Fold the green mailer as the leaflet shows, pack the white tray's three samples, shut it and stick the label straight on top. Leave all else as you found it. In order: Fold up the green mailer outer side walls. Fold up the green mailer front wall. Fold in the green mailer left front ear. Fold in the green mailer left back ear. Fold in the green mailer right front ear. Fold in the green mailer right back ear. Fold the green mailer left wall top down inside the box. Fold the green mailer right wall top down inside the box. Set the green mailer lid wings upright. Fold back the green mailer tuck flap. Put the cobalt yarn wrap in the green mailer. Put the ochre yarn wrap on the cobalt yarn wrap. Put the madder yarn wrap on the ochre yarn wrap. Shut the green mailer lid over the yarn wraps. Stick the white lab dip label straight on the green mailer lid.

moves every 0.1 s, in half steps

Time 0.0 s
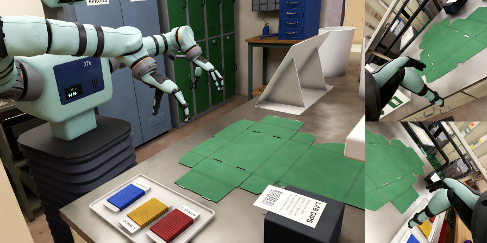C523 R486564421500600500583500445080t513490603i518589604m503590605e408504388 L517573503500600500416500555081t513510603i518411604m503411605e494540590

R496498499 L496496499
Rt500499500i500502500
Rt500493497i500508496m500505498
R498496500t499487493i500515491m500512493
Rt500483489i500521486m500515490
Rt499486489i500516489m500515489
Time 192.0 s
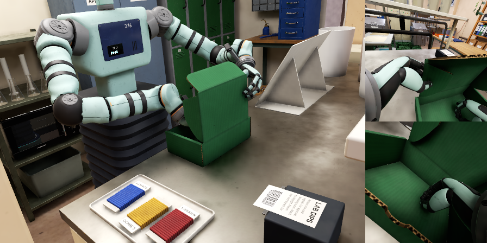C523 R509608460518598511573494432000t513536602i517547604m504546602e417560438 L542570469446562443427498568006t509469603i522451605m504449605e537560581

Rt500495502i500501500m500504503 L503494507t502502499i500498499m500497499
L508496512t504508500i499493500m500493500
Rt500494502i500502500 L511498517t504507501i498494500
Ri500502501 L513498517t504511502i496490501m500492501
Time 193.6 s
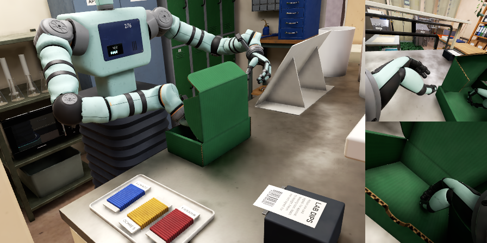C523 R509608460519598511573494432000t513536602i517548605m504546602e417560438 L556566492446562443427498568030t513482605i518439605m504440605e539553601

hold
Ri500502500
Rt499493502
L498500498
hold
Rt500495502i500500501
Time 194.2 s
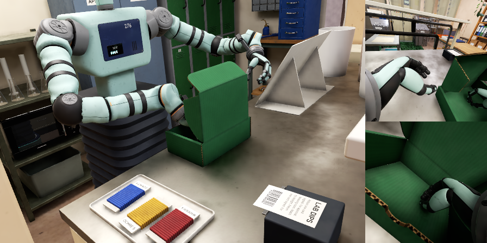C523 R509608460518598511573494432000t513536602i517549605m504546602e417560438 L556566492446562443427498568030t513482605i518439605m504440605e538553601

Rt500496501i500499500m500503503
Rt500497501
Rt500495502m500504503 L500498500
R495500503i500501500
R495482503
R494444501t499495501m500504502
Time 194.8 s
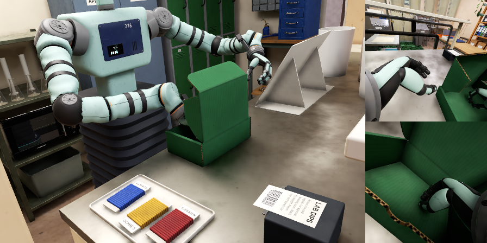C523 R509607461518598512573495432004t513532604i517549605m504549604e417560438 L557566492445562443427498568030t513482605i518439605m504440605e539553601

R484408499t499496501i500502501e500460473
R464400504500498502500t499491501i500508501m500507501
R445410508497498505500t500496501i500503501m500502501
R423432506492500508500t500493500i500507500m500506500
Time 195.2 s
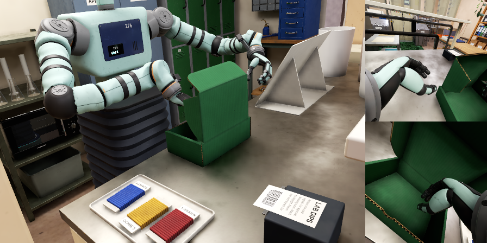C523 R502588462517598511574495433016t512525605i517554606m504554605e414552432 L557566492445561443427498568030t513482605i518439605m504440605e538553601

R407458496489500512500t500499500i501500500m499500500
R408474472489498514500t500494500i500505500m500506500
R416484445488498516500t500499500i500501500m500501500
R427488424489500514500t500494500i500506500m500506500
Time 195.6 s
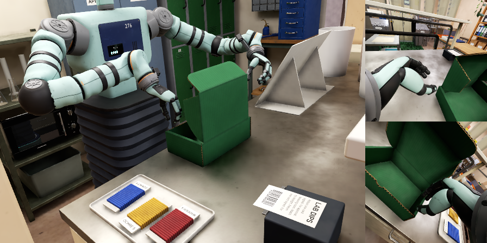C523 R483581456508600502575496434024t512521605i518558606m504558605e401545426 L557566492445561443427498568030t513482605i518439605m504440605e538553601

R435490414489500514500t500499500i500500499m500500499
R440494409491500514500t500494500i500505500m500505500
R447496406491500512500t500499500i500501500m500501500
R451498405489498512500t500494500i500506500m500506500e435454496
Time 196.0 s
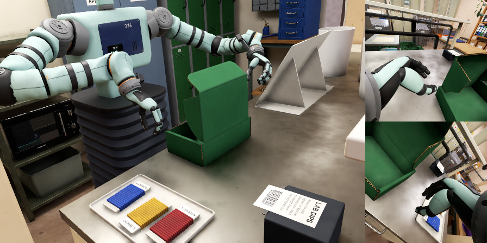C523 R469580435498600495575498434031t512517605i518561605m503561605e383535423 L557566492445562443427498568030t513482605i518439605m504440605e538553601

R455502406487498512500t500499500i500501500m500501500e447456499
R458504405490500510500t500494500i500506500m500506500e452470504
R460508403490500510500t500499500i500501500m500501500e462480506
R462508402489500512500t500494500i500506500m500506500e472480504
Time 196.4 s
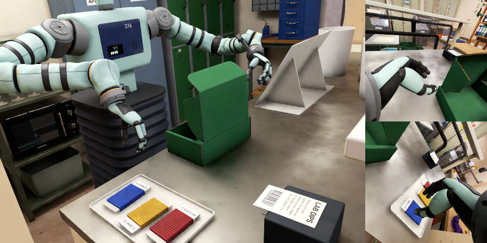C523 R459582414490599487576499435040t512513605i518566605m503566605e373528423 L557566492446562443427498568030t513482605i518439605m504440605e538553601

R463508406489500512500t501490500i500510500m500510500
R475504437492500507500t501485500i500515500m500515500
R491500477496500501500
hold
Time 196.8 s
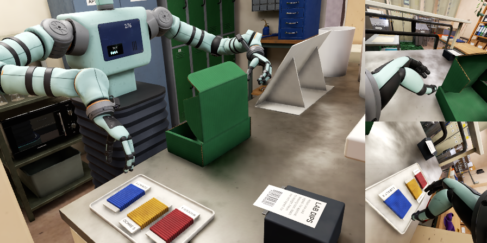C523 R454583399484597482576500435066t513501605i518579606m503579605e370525424 L557566491446562443427498568030t513482605i518439605m504440605e538553601

R499496504
R499500504
R500528500
R499564494
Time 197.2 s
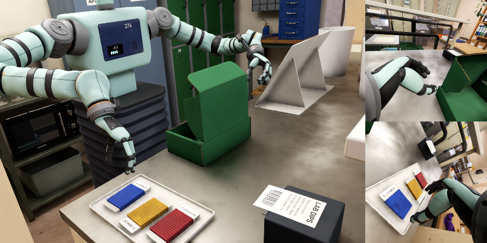C523 R454586399485597482576500435070t513498605i518581605m503581605e370527424 L557566492446562443427498568030t513482605i518439605m504440605e538553601

R499584494
R499586496
R498562500
R497532503
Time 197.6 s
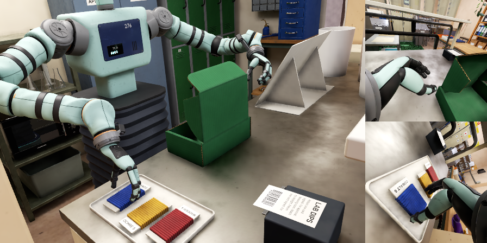C523 R454603398484597482576500435070t513498605i518581605m503581605e372537426 L557566491446562443427498568030t513482605i518439605m504440605e538553601

R499518504
R500512502
R498508502
hold
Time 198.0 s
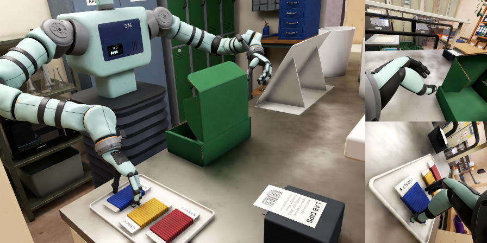C523 R454607398484597482576500435070t513498605i518581605m503581605e373540426 L557566492446562443427498568030t513482605i518439605m504440605e538553601

R500498502
Rt500501500i500498500m500498500
Rt500506500i500493500m500493500
Rt500511500i500488500m500488500
Rt500511500i500488500m500488500
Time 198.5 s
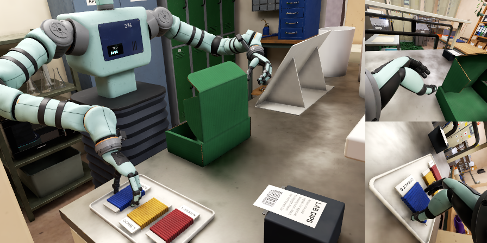C523 R454607398485597482576500435059t513503605i518574605m503575605e373540426 L557566492446562443427498568030t513482605i518439605m504440605e538553601

Rt499510500i500494500m500495500
Rt499500500i500499500m500501500
Rt500506500i500497500m500499500
Rt501512499i500493499m500496499
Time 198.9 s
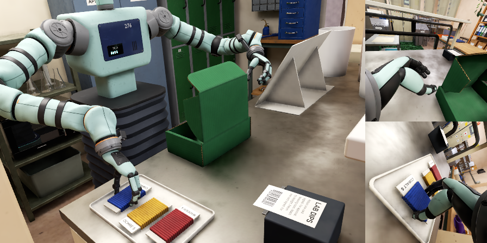C523 R454607398485597482576500435053t513505605i518571605m503572605e373540426 L557566492446562443427498568030t513482605i518439605m504440605e538553601

Rt501514499i499491499m500495499
R498488502t501514499i499490499m500494499
R498474502t501514499
R500442500
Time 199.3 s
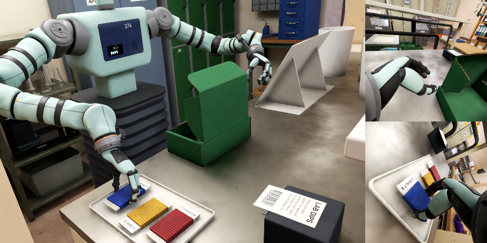C523 R454605398485597482576500435051t513506605i517570605m503570605e372538426 L557566492446562443427498568030t513482605i518439605m504440605e538553601

R500410500
R498430502
R498470502
R500492502
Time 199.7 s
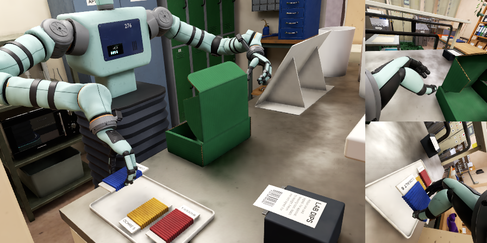C523 R454592398485597482576500435051t513506605i517570605m503570605e370531425 L557566492446562443427498568030t513482605i518439605m504440605e538553601

hold
hold
hold
hold
R497496503
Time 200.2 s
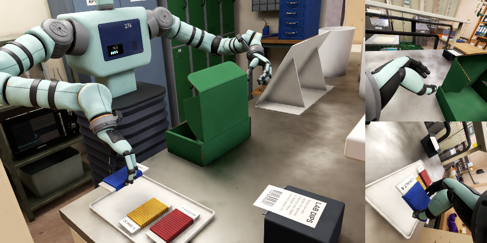C523 R454592398485597482576500435051t513506605i517570605m503570605e371531425 L557566492446562443427498568030t513482605i518439605m504440605e538553601

hold
hold
R507468534500498500500
R516444567500494500500e512474492
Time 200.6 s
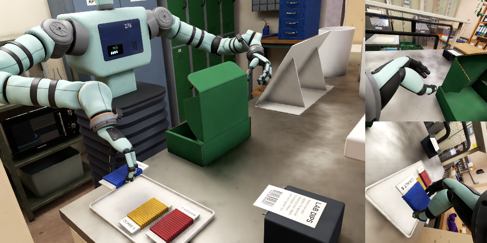C523 R455589401485597482577500436051t513506605i517570605m503570605e371530425 L557566491446562443427498568030t513482605i518439605m504440605e538553601

R522448587500494500500e524482491
R524462595500496502500e533502491
R525472600500494502500e544518493
R527478600502494500500e553522493
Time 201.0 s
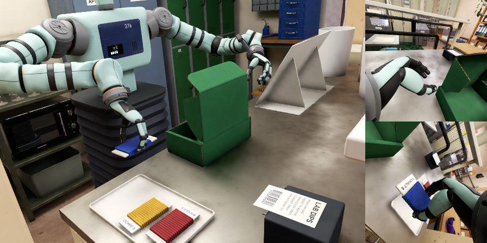C523 R461581421485597480579500439051t513506605i517570605m503570605e377530423 L557566492446562443427498568030t513482605i518439605m504440605e538553601

R527478600502496500500e565520494
R528478598500496500500
R532480597500496500500
R536486596
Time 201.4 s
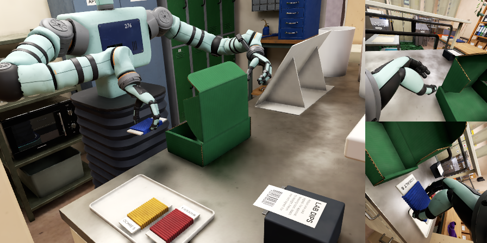C523 R468577442486597480581500442051t513506605i517570605m503570605e393534422 L557566492446562443427498568030t513482605i518439605m504440605e538553601

R548490590502502500500
R559498585502508500500t499514499i500490500
R570506575500514500500
R576512564500516500500
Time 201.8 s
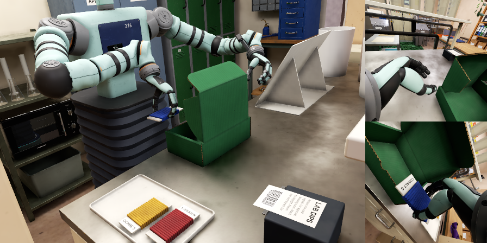C523 R481577460485597481578500437051t512506605i518570606m503570605e420535427 L557566492446562443427498568030t513482605i518439605m504440605e538553601

R583518553500518500500 L498496502
R587520540500518498500
R588522517502514498500
R587528497502508498500
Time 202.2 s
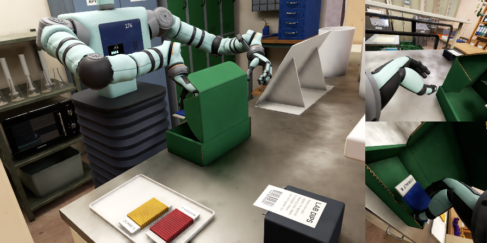C523 R501582469481597483569501428051t512506605i518570606m503570605e441536439 L557566492445562443427498568030t513482605i518439605m504440605e538553601

R569550483t502515499
R546574475501500496500
R523588480
R506590489
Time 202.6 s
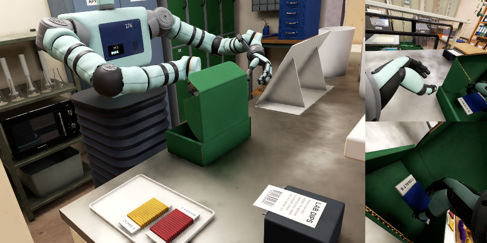C523 R513597465480597484568501426051t513506605i518570606m503570605e444546447 L557566492445562443427498568030t513482605i518439605m504440605e538553601

R499564494
R497532497
R497512497
hold
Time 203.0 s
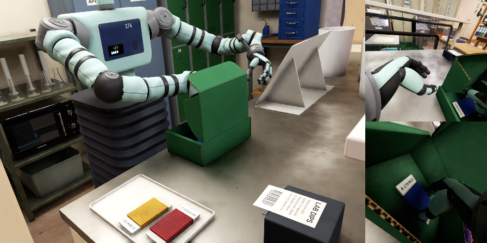C523 R513607465482597484568501427051t513506605i518570606m503570605e443550449 L557566492446562443427498568030t513482605i518439605m504440605e538553601

hold
hold
hold
hold
R494496499
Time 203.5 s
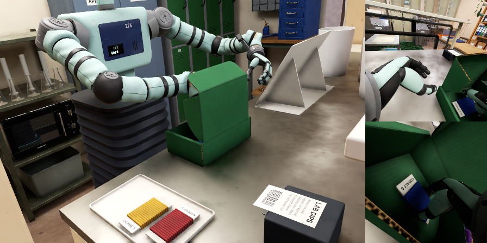C523 R513607465482597484568500427051t513506605i518570606m503570605e443550449 L557566492445562443427498568030t513482605i518439605m504440605e538553601

hold
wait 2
Rt500507500i500495500m500497500
Rt501500500i500499500m500499500
Rt500499500i500501500m500501500
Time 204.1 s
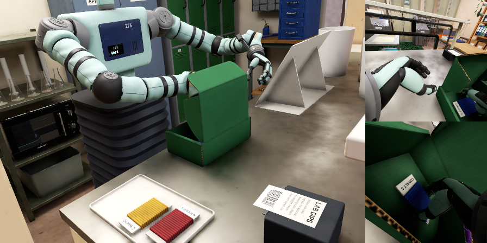C523 R513607464482597484568500427052t513505605i518570606m503571605e442550449 L557566492445562443427498568030t513482605i518439605m504440605e538553601

R496498499t500499500i500502500m500502500
Rt500499500i500503500m500503500
Rt500498500i500503500m500503500
Rt500495500i500506500m500506500
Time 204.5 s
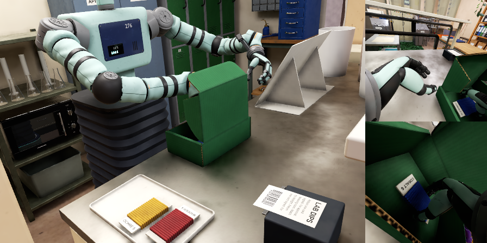C523 R513607464482597484568500427057t513504605i518573606m503573605e442550449 L557566492445562443427498568030t513482605i518439605m504440605e538553601

Rt500497500
hold
hold
R498472502
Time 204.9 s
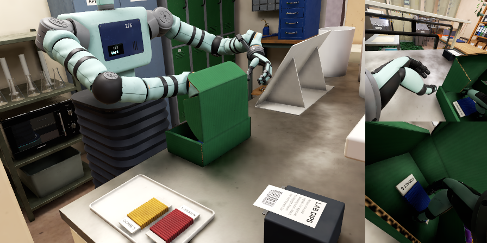C523 R513607464482597484568500427065t513501605i518578606m503578605e442550449 L557566492445562443427498568030t513482605i518439605m504440605e538553601

R495428503
R481402504t500499500m500501500
R460402505e493458468
R436420502
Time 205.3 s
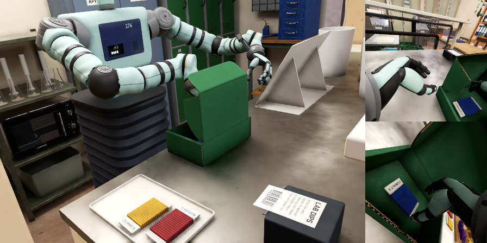C523 R509589465483597484568500427066t513500605i518578606m503579605e441544443 L557566492445561443427498568030t513482605i518439605m504440605e538553601

R413444497
R401460484500500502500i500501500
R403464464500498502500
R412466446
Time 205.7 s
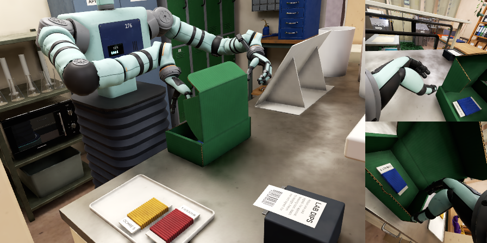C523 R490579462484597483569499428066t513500605i518579606m503579605e429537431 L557566492445561443427498568030t513482605i518439605m504440605e538553601

R419468433e408480453
R431472421t500499500i500501500m500501500e400492462
R442480409500500502500
R456490400500498502500
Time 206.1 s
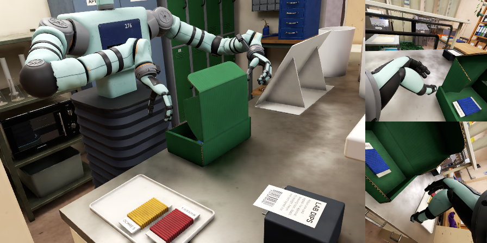C523 R475574445483597484569500428068t513499605i518580606m503580605e406534423 L557566492445561443427498568030t513482605i518439605m504440605e538553601

R472500395
R484508394
R493514394
R497516395498498500500
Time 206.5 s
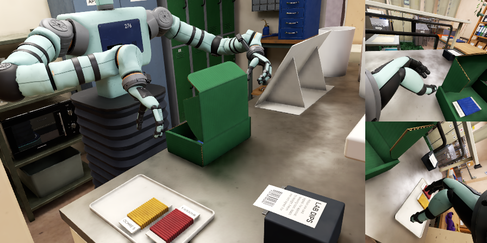C523 R470576422482597484570501429068t513499605i518580606m503580605e390534422 L557566492446562443427498568030t513482605i518439605m504440605e538553601

R497516395
R497516395t500499500i500501500m500501500
R497518395
R497518395498498498500
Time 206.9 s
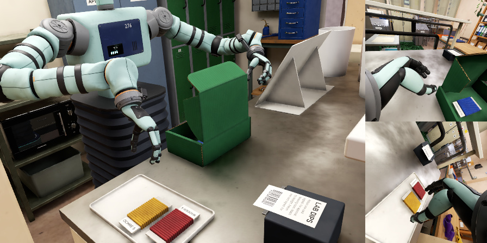C523 R470580398482597484571501429070t513498605i518581606m503580605e386534422 L557566492446562443427498568030t513482605i518439605m504440605e538553601

R497518395
R497512421
R500504465
hold
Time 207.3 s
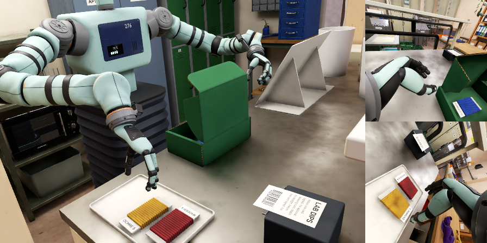C523 R469583381483597483571500430070t513498605i518581606m503581605e387535422 L557566491446562443427498568030t513482605i518439605m504440605e538553601

hold
hold
hold
hold
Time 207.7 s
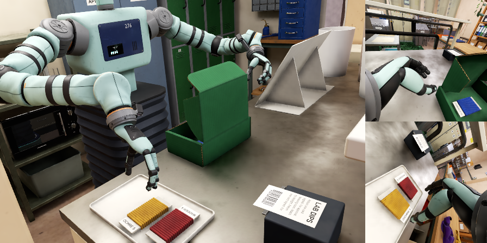C523 R469583381483597483571500430070t513498605i518581606m503581605e387535422 L557566492446562443427498568030t513482605i518439605m504440605e538553601

R502498502
hold
hold
hold
R498536508500504500500t500501500i500501500m500499500
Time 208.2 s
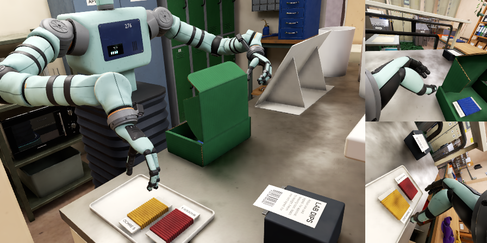C523 R470583381483597483571500430070t513498605i518581606m503581605e388535422 L557566492446562443427498568030t513482605i518439605m504440605e538553601

R499574514500508500500t500506501i500498500m500498500
R499586512500506500500t500502500i500499500
R498582508500504500500t500502500
R497556505t500506500i500497500m500497500
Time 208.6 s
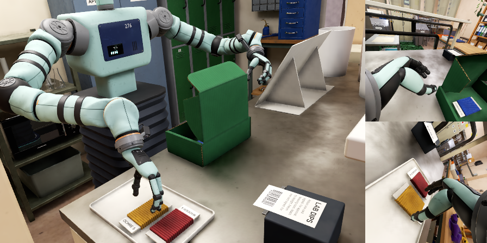C523 R470601383482597484568500427066t513501605i518580606m503579605e390544425 L557566492446562443427498568030t513482605i518439605m504440605e538553601

R497528503t499500500i500501500m500499500
R498516502t500498500i500499500m500501500
R498512502
R498506502
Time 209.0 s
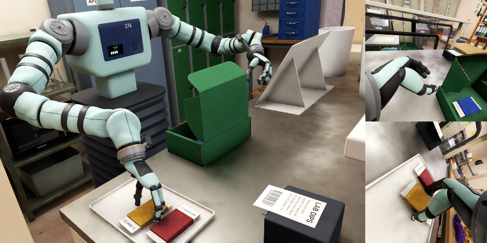C523 R470606384482597484568500427065t513501605i518579606m503579605e391547426 L557566492446562443427498568030t513482605i518439605m504440605e538553601

hold
hold
Rt500501500i500499500m500497500
Rt500507500i500494500m500492500
Rt500510500i500490500m500488500
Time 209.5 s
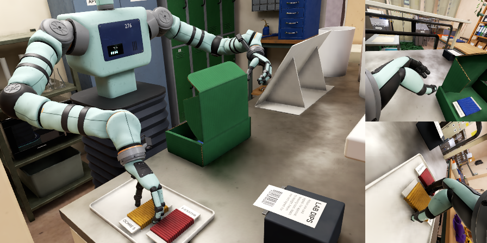C523 R470607384482597484568500427062t513502605i518577606m503576605e391547426 L557566492446562443427498568030t513482605i518439605m504440605e538553601

Rt500510500i500490500m500489500
Rt500501500i500496500m501500500
Rt500504500i500502500m500500499
Rt500510500i500499500m500498500
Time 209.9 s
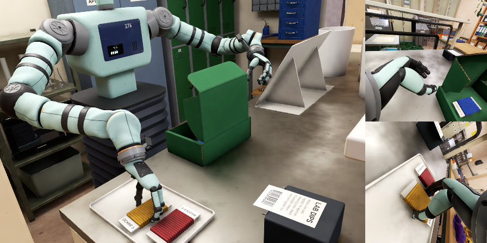C523 R470607384482597484568500427054t513505605i518571606m504572605e391547426 L557566492446562443427498568030t513482605i518439605m504440605e538553601

Rt500514499i500495499m500496499
R500494502t500512499m500495499
R500484502t500512499i500492499m500492499
R498468502t500513499i500491500
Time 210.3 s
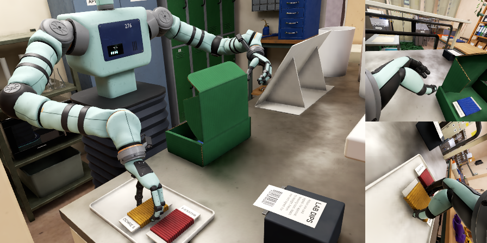C523 R470606384482597484568500427051t513507605i518572605m503572605e391547426 L557566492446562443427498568030t513482605i518439605m504440605e538553601

R498436502
R498412500
R498436502
R500474502
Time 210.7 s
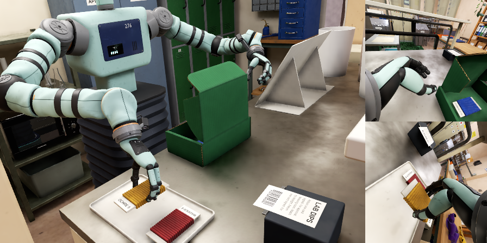C523 R469592384482597484568500427051t513507605i518571606m503571605e389541424 L557566492446562443427498568030t513482605i518439605m504440605e538553601

hold
hold
R498498502
hold
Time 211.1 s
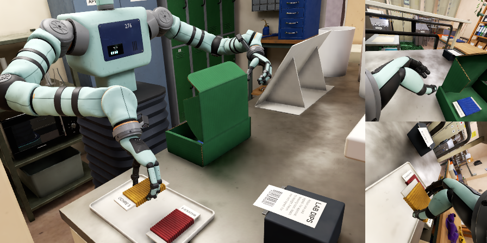C523 R470592384482597484568500427051t513507605i518571606m503571605e389541424 L557566492445562443427498568030t513482605i518439605m504440605e538553601

hold
R496496501
hold
hold
hold
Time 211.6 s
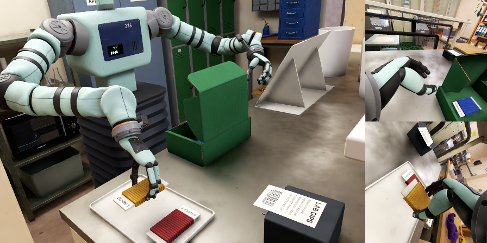C523 R469592384482597484568500427051t513507605i518571606m503571605e389541424 L557566492446562443427498568030t513482605i518439605m504440605e538553601

R495466534500494500500e485478495
R491438568500488500500
R492442590500486500500
R498460602500486500500
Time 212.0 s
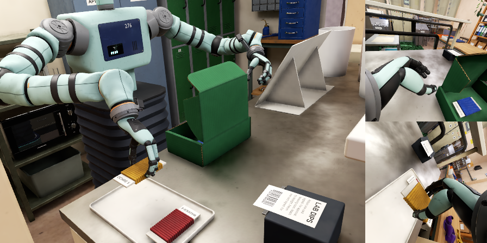C523 R469583396484597482573500432051t513507605i518571606m503571605e384536423 L557566492445562443427498568030t513482605i518439605m504440605e538553601

R503474607500486500500
R503482609502486502500
R498488610502486502500
R496492610502486500500
